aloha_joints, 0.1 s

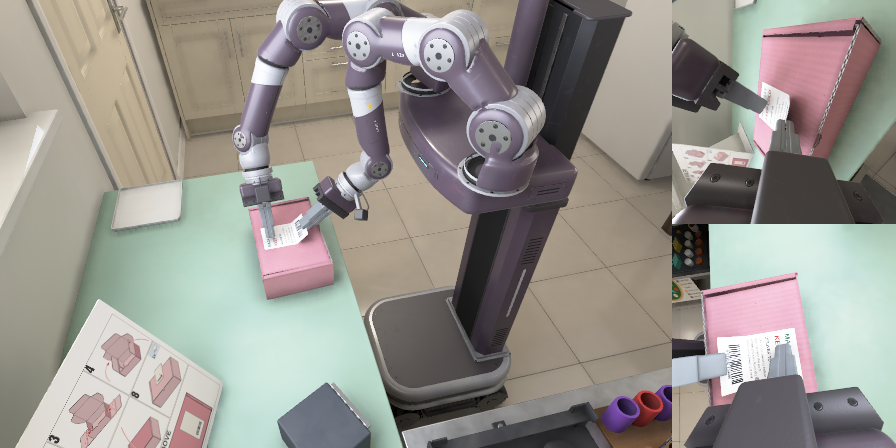R joints -10 61 12 82 59 37 -137, 493 6 93, -3 52 -85, 100 8 1, 0. L joints -49 47 38 106 46 -58 -79, 404 4 100, 77 4 -63, -63 -4 -77, 0. Torso joints 762. Base. Camera 469 799 833, -12 -72 -68, -98 20 -3
[-0.852, 0.818, 0.661, 1.858, 0.803, -1.016, -1.384, 0.00, -0.179, 1.069, 0.202, 1.436, 1.037, 0.642, -2.385, 0.00, 0.762, 0.000, 0.000, 0.000]

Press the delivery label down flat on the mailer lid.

[-0.851, 0.816, 0.661, 1.860, 0.801, -1.015, -1.383, 0.00, -0.181, 1.078, 0.203, 1.430, 1.037, 0.639, -2.383, 0.00, 0.762, 0.000, 0.000, 0.000]
